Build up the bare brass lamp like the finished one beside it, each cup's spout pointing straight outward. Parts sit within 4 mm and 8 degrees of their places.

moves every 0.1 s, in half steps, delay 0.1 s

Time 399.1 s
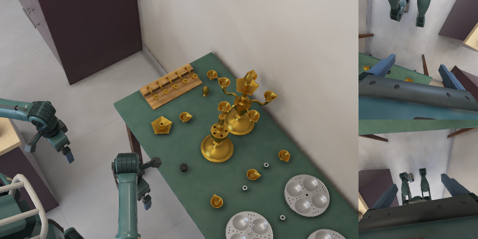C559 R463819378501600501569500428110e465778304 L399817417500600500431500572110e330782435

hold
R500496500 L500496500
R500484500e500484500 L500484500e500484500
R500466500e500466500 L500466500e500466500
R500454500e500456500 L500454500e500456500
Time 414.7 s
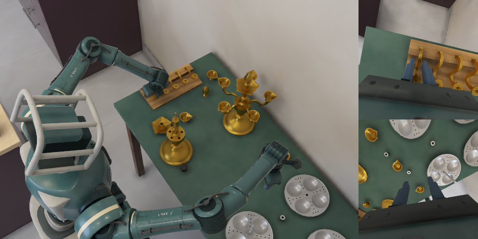C559 R574855405500600500520500402046e521794352 L466900530478591534583500555019e414813518

hold
hold
L500500500500500500480
hold
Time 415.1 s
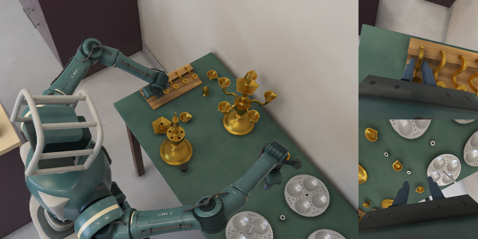C559 R574855405500600500520500402046e521794352 L466902530478592534584500555016e415814518

hold
hold
hold
hold
L500476500
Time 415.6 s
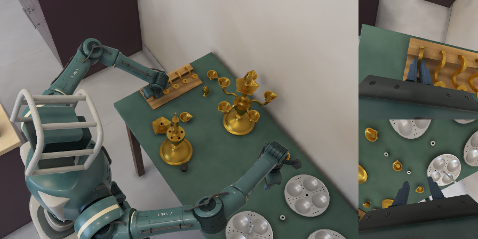C559 R574855405500600500520500402046e521794352 L466902530478591534584500555007e415814518

L502454496500502500500e490472503
L504436476500516500500e486458503
R500500500 L504430451500534500500e480454504
L503432421500544500500e484458501
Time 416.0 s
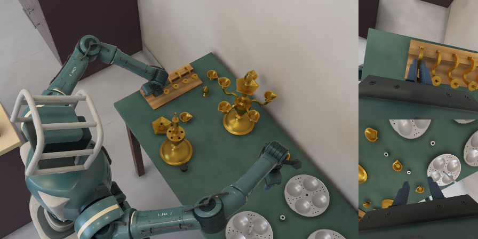C559 R574855405500600500520500402046e521794352 L467894528480592535586500551007e413809519

L501444394498548502500e496464496
L500450382498548502500e511464489
L502454377498546500500e521464484
L504456375498546500500
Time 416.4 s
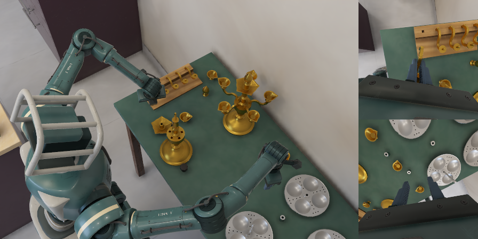C559 R574856405500600500520500402046e521794352 L467881508493592539598500518007e411801518

L506456375498546502500
L512456375498546502500
L520458376498546500500
L530458379498546500500e564468448
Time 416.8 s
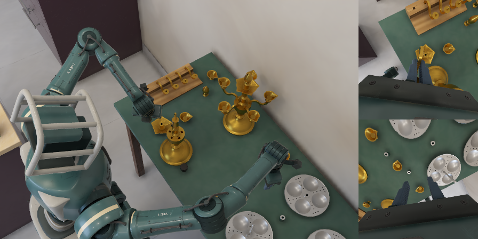C559 R574855405500600500520500402046e521794352 L469870478508592538598500480007e423793510

L537460387498546500500e563468441
L544464402498542500500
L547470420498538500500
L545482442498532500500
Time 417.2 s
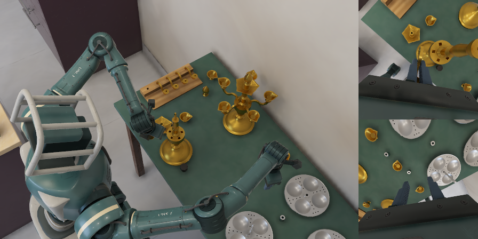C559 R574855405500600500520500402046e521794352 L476863458518592534588500453007e433788501

L539490461500524500500
L522496480500514500500
hold
hold
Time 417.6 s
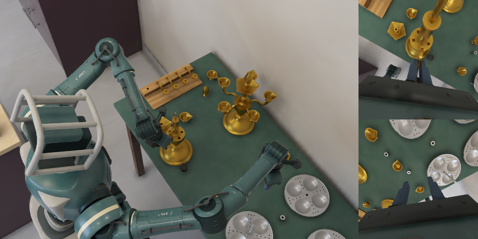C559 R574856405500600500520500402046e521794352 L484860448523592530578501437007e439788495

L500500502
L500502502
L502506506500498498500
L503512510
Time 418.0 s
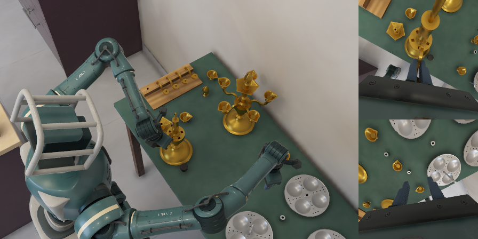C559 R574855405500600500520500402046e521794352 L484861449524592530578501437007e439788495

L503514508
L502514506
L500514502500498500500
L500512502
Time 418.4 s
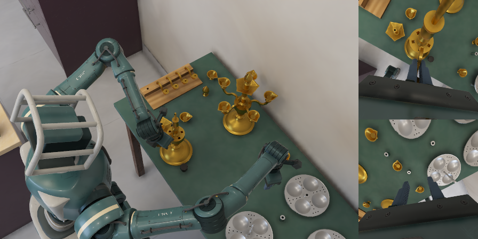C559 R574855405500600500520500402046e521794352 L485863450524592530578500438007e439790496

L500510500
L500508500
L500508500
L500508500
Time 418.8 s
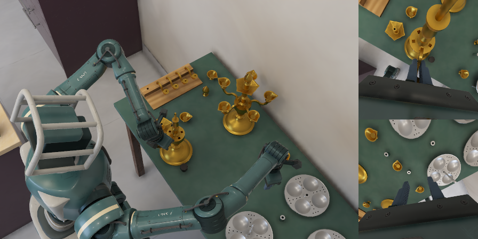C559 R574855405500600500520500402046e521794352 L485865450524592530579500438007e439791496

hold
hold
hold
L500506502
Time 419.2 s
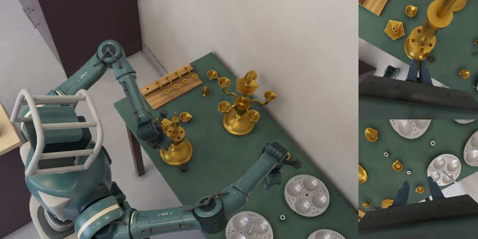C559 R574855405500600500520500402046e521794352 L485867450524592530579500438007e440792496

L500514502
L500516502500500500500
L500514502
L500512502
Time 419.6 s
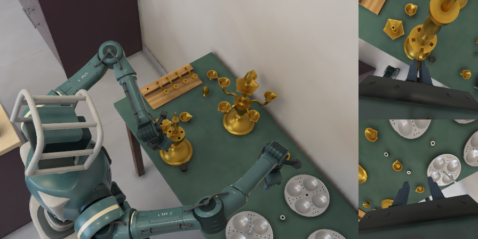C559 R574855405500600500520500402046e521794352 L485869450524592530579500438007e440793496

L500510502500500500513
hold
hold
hold
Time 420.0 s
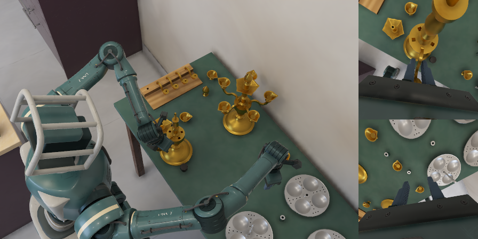C559 R574855405500600500520500402046e521794352 L485871451524592530578500438020e440794496

L500500498
hold
hold
hold
L500480500
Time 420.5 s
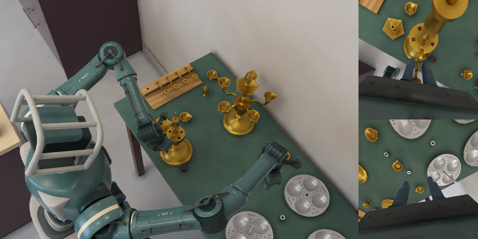C559 R574855405500600500520500402046e521794352 L485871450524592530579500438020e440794496

L498458502e488470499
L493440509
L484438521500498500510
L469464559500486500500
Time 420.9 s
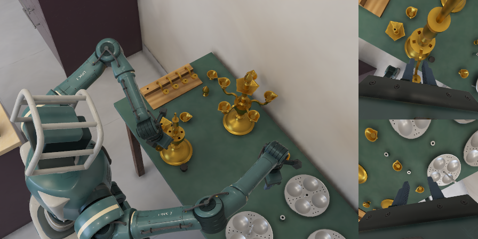C559 R574855405500600500520500402046e521794352 L484863451524592530578500438020e438789497

L456496594502472500500
L459516614502464500500
L470524617500460500500e432516550
L482532618500460500500e441520541
